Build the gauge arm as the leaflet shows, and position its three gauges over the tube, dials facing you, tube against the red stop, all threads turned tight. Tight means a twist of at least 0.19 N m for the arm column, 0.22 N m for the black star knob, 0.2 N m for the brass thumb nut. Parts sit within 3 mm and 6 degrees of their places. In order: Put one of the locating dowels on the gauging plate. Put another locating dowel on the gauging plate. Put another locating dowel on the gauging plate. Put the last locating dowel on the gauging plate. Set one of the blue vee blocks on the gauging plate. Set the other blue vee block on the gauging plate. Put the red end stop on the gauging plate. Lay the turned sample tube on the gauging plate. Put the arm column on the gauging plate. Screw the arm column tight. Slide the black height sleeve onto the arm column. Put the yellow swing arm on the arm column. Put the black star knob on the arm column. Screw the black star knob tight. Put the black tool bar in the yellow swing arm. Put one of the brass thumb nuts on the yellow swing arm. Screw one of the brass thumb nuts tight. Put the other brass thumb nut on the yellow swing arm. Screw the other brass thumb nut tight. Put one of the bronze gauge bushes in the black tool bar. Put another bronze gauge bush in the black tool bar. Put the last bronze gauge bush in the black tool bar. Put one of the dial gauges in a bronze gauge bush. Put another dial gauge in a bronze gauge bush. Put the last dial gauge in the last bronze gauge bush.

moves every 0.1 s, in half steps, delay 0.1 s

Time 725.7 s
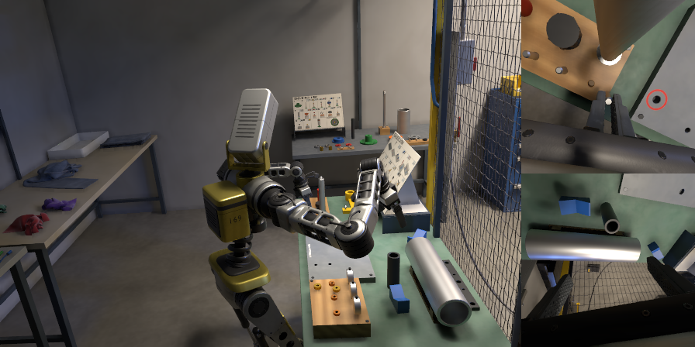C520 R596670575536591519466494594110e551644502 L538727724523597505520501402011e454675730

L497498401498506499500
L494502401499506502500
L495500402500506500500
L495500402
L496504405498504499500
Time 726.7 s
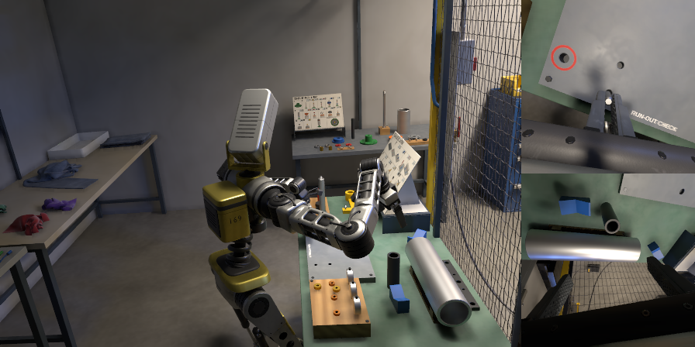C520 R596670575536591519466494594110e551645502 L536730678524597503513500401011e469688723

hold
hold
L500512500
L501524498
L500530500
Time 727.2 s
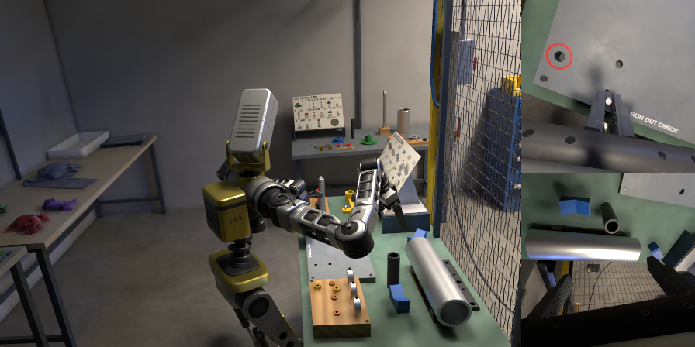C520 R596670575536591519466494594110e551645502 L537732678524597503513500401011e468688722

L500530500
L500528500501500498500
L500524500
L500512500
hold
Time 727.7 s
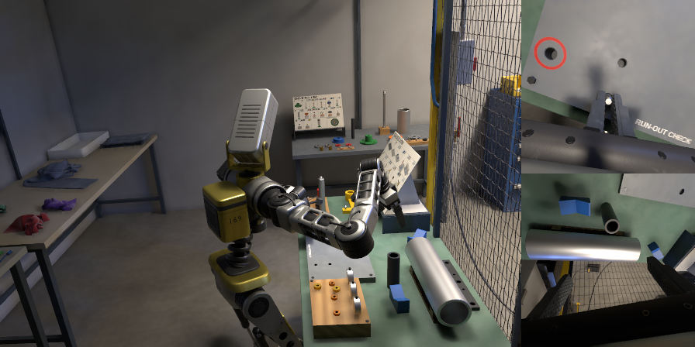C520 R596670575536591519466494594110e551645502 L536739678525597503513500401011e467691721

L500502500
hold
L500502500500500500521
hold
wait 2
L500496500
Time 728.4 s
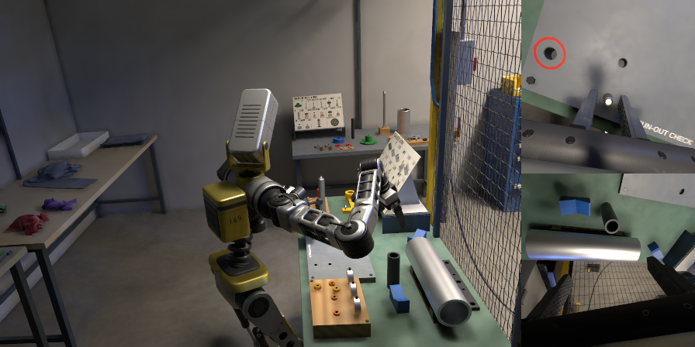C520 R596670575536591519466494594110e551645502 L536740678525597503513500401032e467691721

L500484500
L500466503
L501448514
L503438531e502464523
L504440558
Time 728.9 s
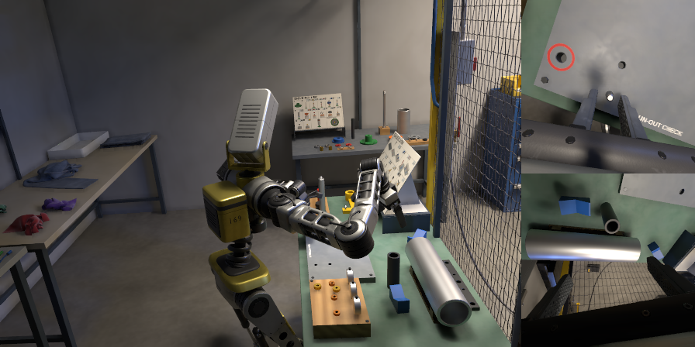C520 R596670575536591519466494594110e551645502 L537733679525597503513500401032e467689722

L503448581499498502500
L503460593499496502500
L506468599500496500500
L508476600500496500500
L506486602502496501500
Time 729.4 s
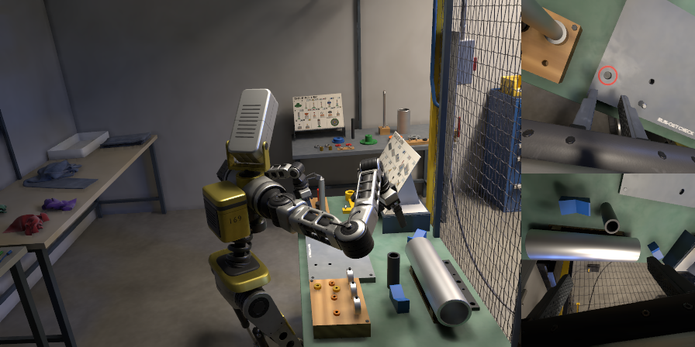C520 R596670575536591519466494594110e551645502 L537720700524597503515500401032e460677729

L505500603502496501500
L505510603501496498500
L503520602501496498500
L503528599500496500500
L504538595500496500500
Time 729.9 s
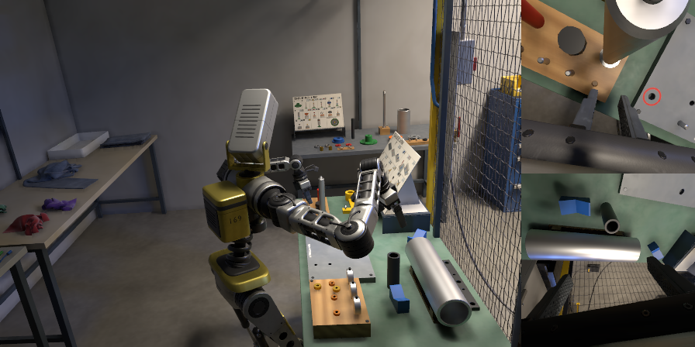C520 R596670575536591519466494594110e551645502 L539721731524597504519500402032e454672731

L505544588
L503554565
L502560538502498501500
L500554516
L500538503
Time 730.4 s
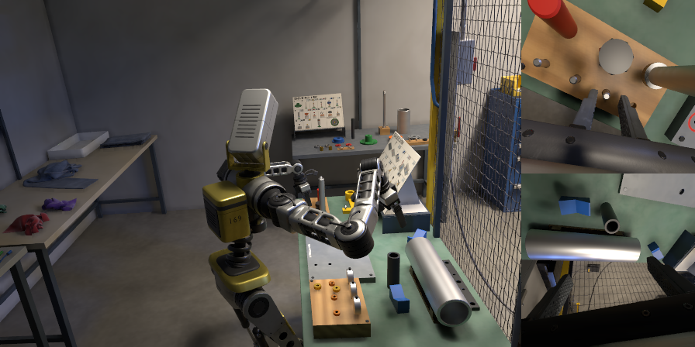C520 R596670575536591519466494594110e551645502 L540734749523597505521500402032e456675730

L500520500501500498500
hold
L500500500
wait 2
L501502498
L501504498499500502468
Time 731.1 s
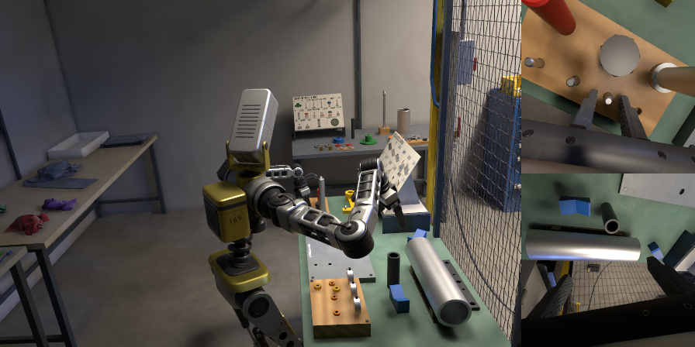C520 R596670575536591519466494594110e551645502 L540738749524597505521500402032e457677730

hold
hold
hold
L500498500
L500486500
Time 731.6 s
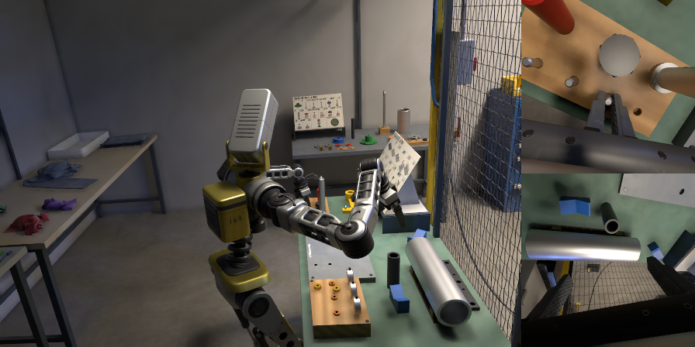C520 R596670575536591519466494594110e551645502 L540739749523597505521500402011e457677729

L500470497
L499456486e491478508
L496452468500500500500
L492464441
L490482416500502500500
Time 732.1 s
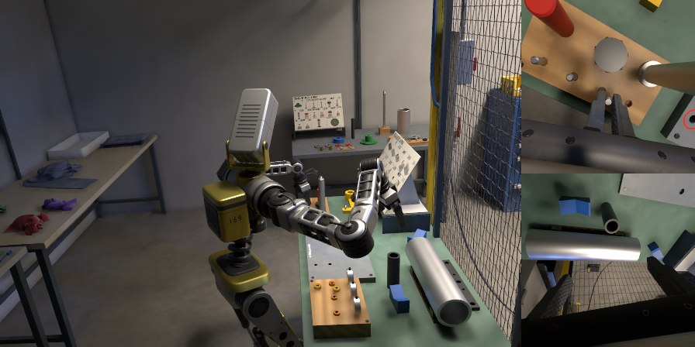C520 R596670575536591519466494594110e551644502 L539730746524597505521500402011e455673731

L488494402500504500500
L491502396
L498506397499504502500
L506506396499506502500
L515504398500506500500
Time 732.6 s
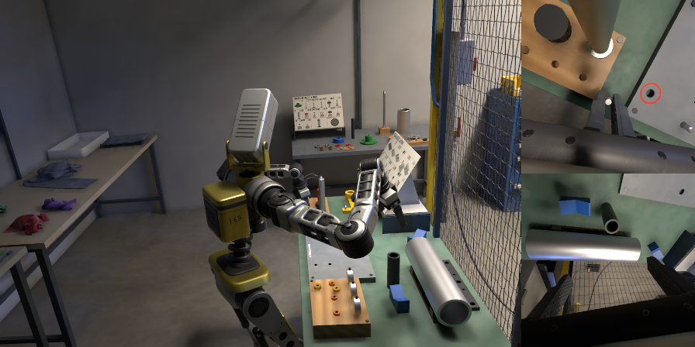C520 R596670575536591519466494594110e551644502 L537728719524597505518500402011e453675730

L522504399500506500500
L530504402
L534504403498504499500e567532473
L537504406e571528468
L538504414500502500500
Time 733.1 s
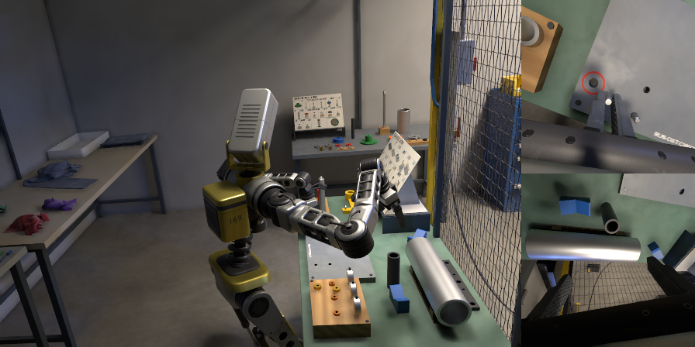C520 R596670575536591518466494594110e551644502 L544730692524597503514500401011e468685725

L530502436
L519500459
L507502480
hold
L500500500
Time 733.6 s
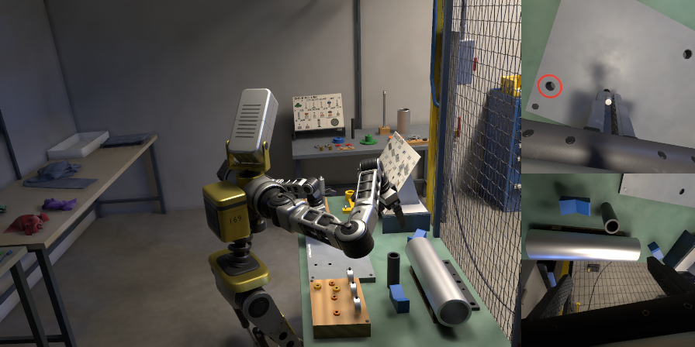C520 R596670575536591519466494594110e551644502 L551730677524597503513500401011e481689717

hold
L500502500
L502512501
L500524503
L499530502498500499500
L499530502
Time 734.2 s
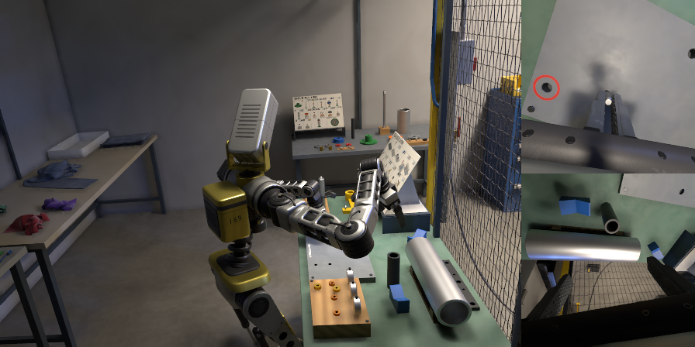C520 R596670575536591519466494594110e551645502 L551734677524597503513500401011e480690717

L500526500
L500522500
L500514500
hold
hold
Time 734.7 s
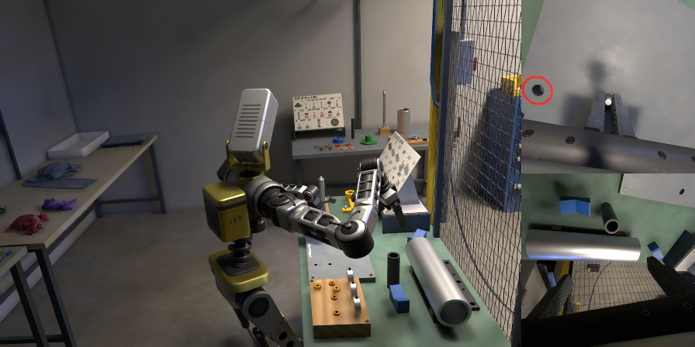C520 R596670575536591519466494594110e551644502 L551739677524597503513499401011e478692716

L500502500500500500521
hold
hold
hold
L500490500
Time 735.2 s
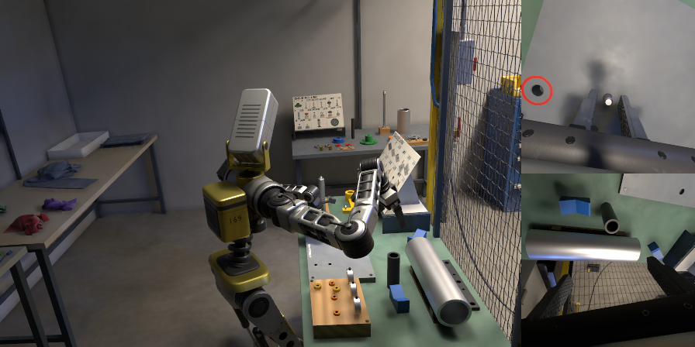C520 R596670575536591519466494594110e551645502 L551740677524597503513500401032e478692716

L500474500
L498458509
L494446523500502500500
L484448547
L473464573500504500500
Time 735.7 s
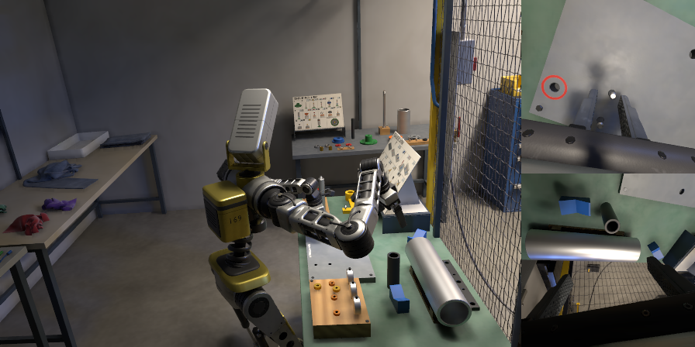C520 R596670575536591519466494594110e551645502 L550731679525597503512500401032e478689719

L466478594500504500500
L465488601500506500500
L468492601502506501500
L472494602502506501500
L478492604500508500500
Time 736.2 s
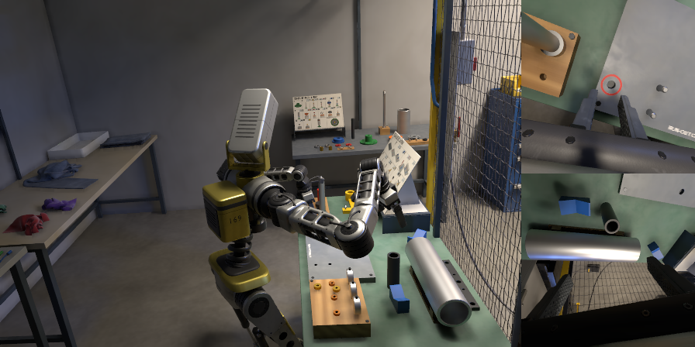C520 R596670575536591519466494594110e551645502 L541725706525597502507500400032e461679728

L484492607500508500500
L491492607500508500500e478470510
L497492607500508500500e491476508
L502494606500508500500e506486505
L508496606502506501500
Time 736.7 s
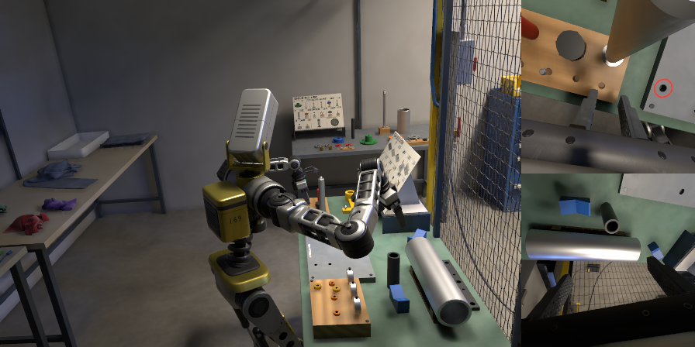C520 R596670575536591519466494594110e551645502 L537723736525597499500499400032e452671732

L512504604502506501500
L512518601
L510540581501504498500
L507562550
L504568524
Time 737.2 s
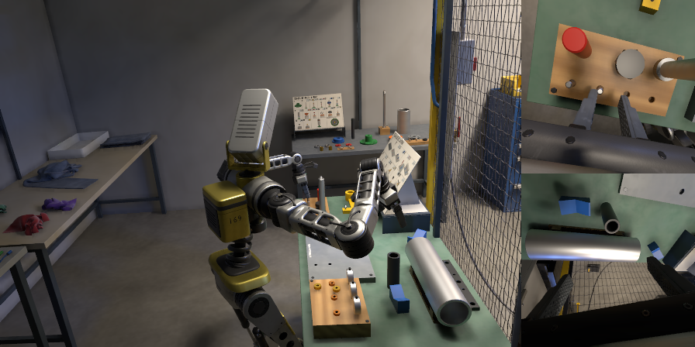C520 R596670575536591519466494594110e551645502 L540728761525597498495499400032e460672731

L501556508502500501500
L500534500
hold
hold
L500500500
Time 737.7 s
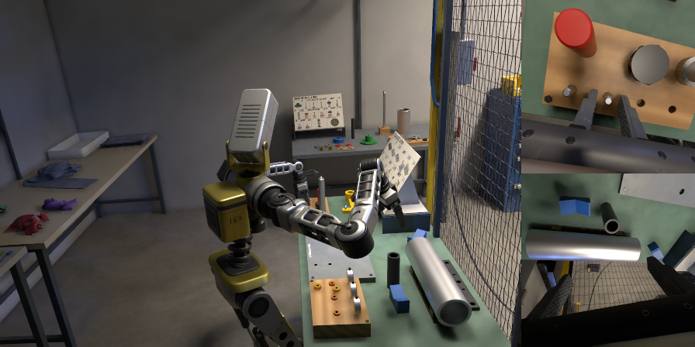C520 R596670575536591519466494594110e551645502 L540738763524597498495499400032e464676729

hold
hold
L500502500
L500504500502500501468
hold
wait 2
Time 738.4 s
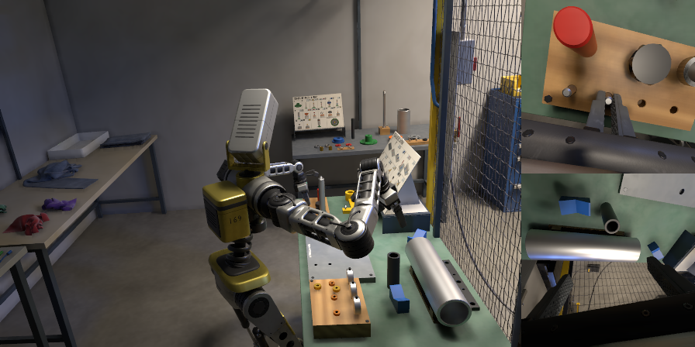C520 R596670575536591519466494594110e551645502 L540739763524597499495500400011e464676729

L500492500
L500476500
L499454494
L499436486
L498430465
L496436436498502499500
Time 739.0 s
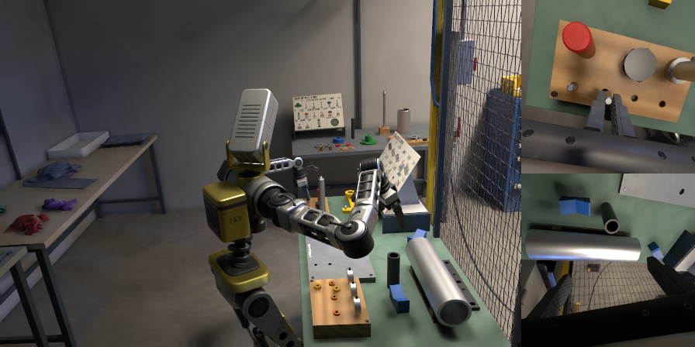C520 R596670575536591519466494594110e551645502 L540730761524597499495501400011e462673731

L495452412
L495470402500504500500e475486505
L495482397499504502500
L495488394
L495490394499504502500
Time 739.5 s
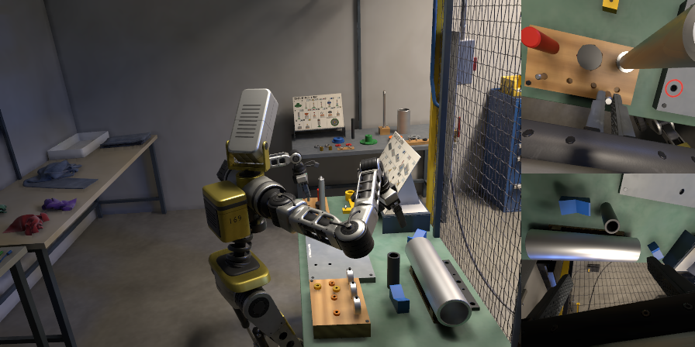C520 R596670575536591519466494594110e551645502 L539718739524597499493501400011e454669732

L493490396500506500500
L495490394
L495492394497504500500
L496496395497506500500
L495500397500506500500
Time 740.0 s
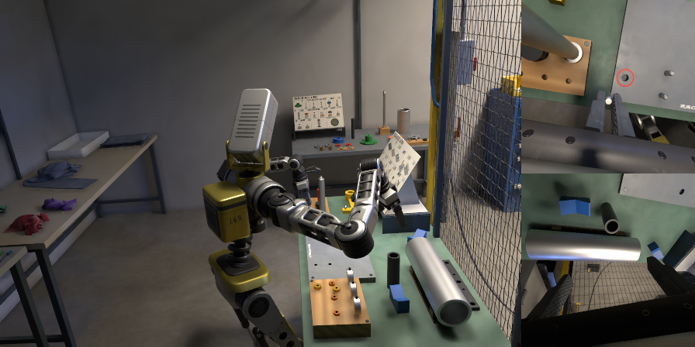C520 R596670575536591519466494594110e551645502 L538715713524597499490501401011e456672731

L493504396500506500500
L495506394499506502500
L496512395499506502500
L497516398
L494522398498504499500
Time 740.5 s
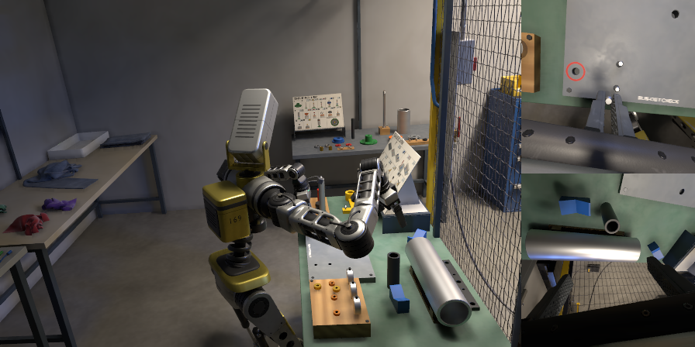C520 R596670575536591519466494594110e551645502 L537716684524597497484500401011e469680727

L494524398498506499500e559536458
L494524398e562534450
L497524398500504500500
L495526397
L494524398500504500500
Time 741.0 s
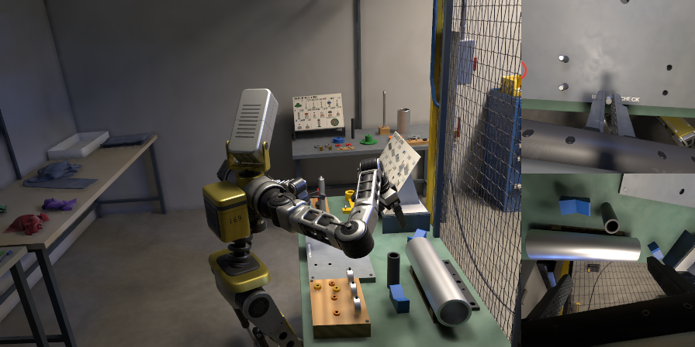C520 R596670575536591519466494594110e551645502 L535723653524597496480500402011e485691714

L494524401
L494524404
L495520418
L496512442497502500500
L498508467
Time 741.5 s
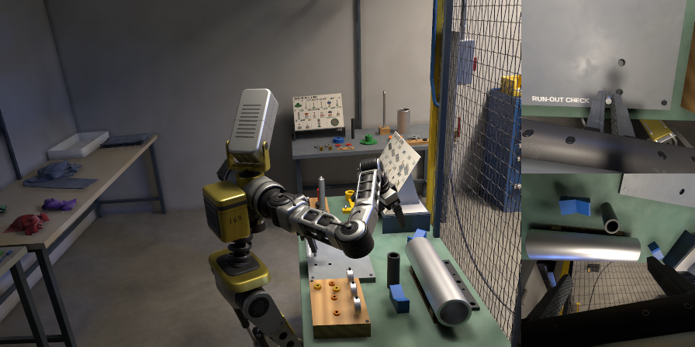C520 R596670575536591518466494594110e551645502 L534729627524597496479501402011e498699694

L500504487
L500500497500500500500
hold
hold
L500512500
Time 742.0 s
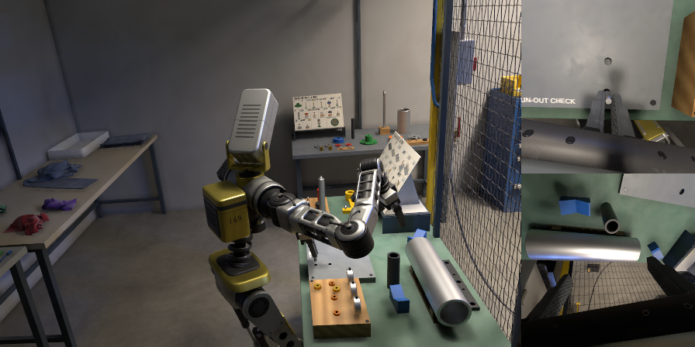C520 R596670575536591519466494594110e551645502 L534730623523597494478500402011e499700691

L500524500503500500500
L499530502
L500530500500500500500
L500528500
L500524500
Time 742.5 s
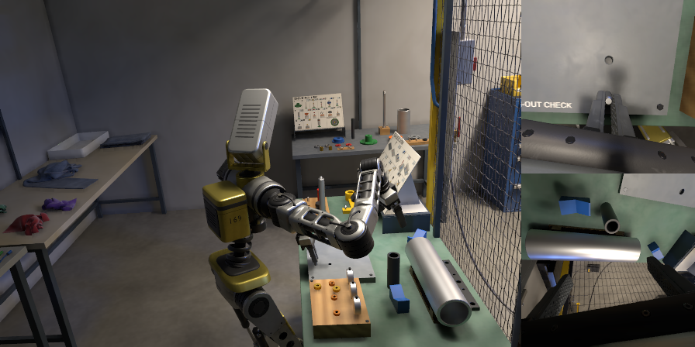C520 R596670575536591519466494594110e551645502 L534736623523597495478501402011e497702691

L500514500
hold
hold
L500502500500500500521
hold
hold
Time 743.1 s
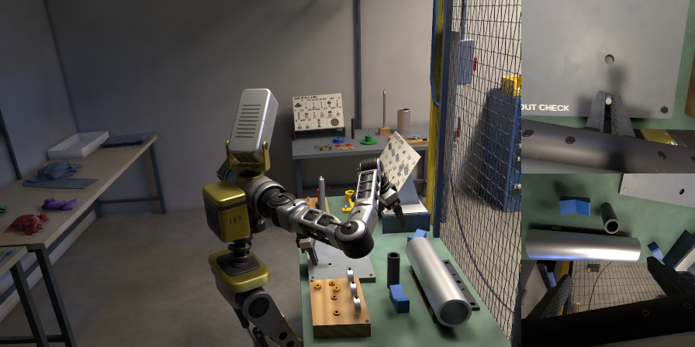C520 R596670575536591519466494594110e551645502 L534739623524597495478501402011e496703691

hold
L500490500
L500472500
L501452508
L501434524500498500500e528464523
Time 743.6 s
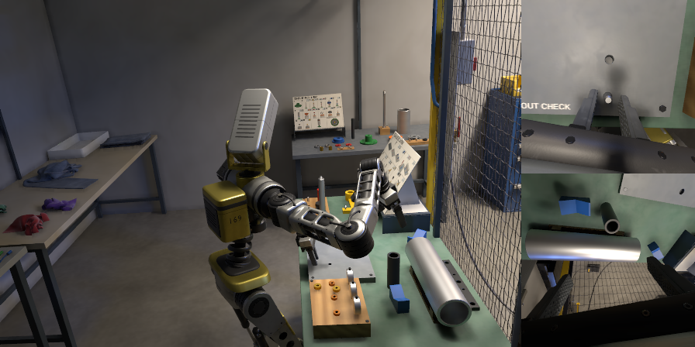C520 R596670575536591519466494594110e551645502 L534737623524597495478501402032e497702691

L503438552500494500500e528436557
L506456583500492500500e500432584
L505474603499492502500e463450591
L506488609499492502500
L507496610500490500500
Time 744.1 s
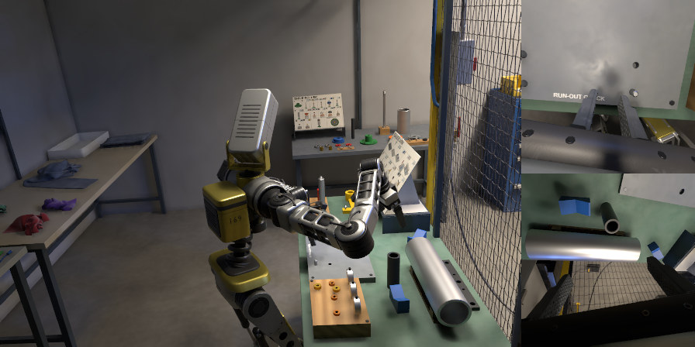C520 R596670575536591519466494594110e551645502 L534724640524597496483500401032e497689707

L506500612503488500500
L504502610502486501500
L506502612500484500500
L507500613500482500500
L506500612500482500500
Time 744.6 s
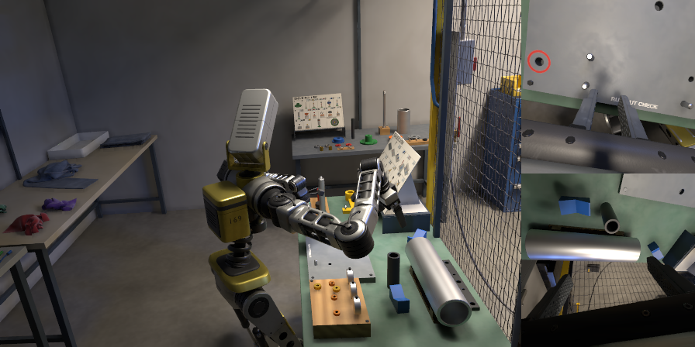C520 R596670575536591519466494594110e551645502 L536723667524597499493500400032e476681725

L507500610500480500500
L506500612501480498500
L506500612501480498500
L506500612500480500500
L506500612500480500500
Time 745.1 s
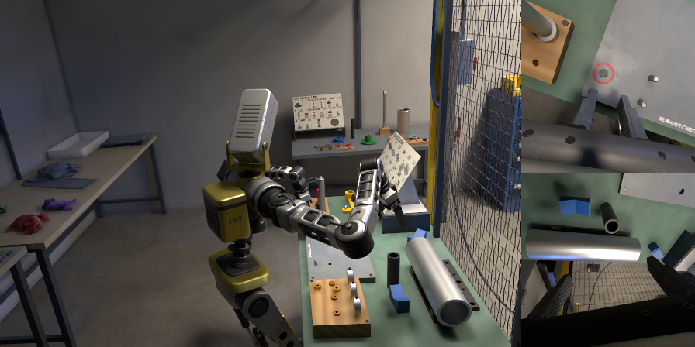C520 R596670575536591519466494594110e551645502 L537723698524597503511500401032e459673731

L506500612502480501500
L506500612502480501500
L506500612501482498500
L506500612501484498500
L504500610500486500500
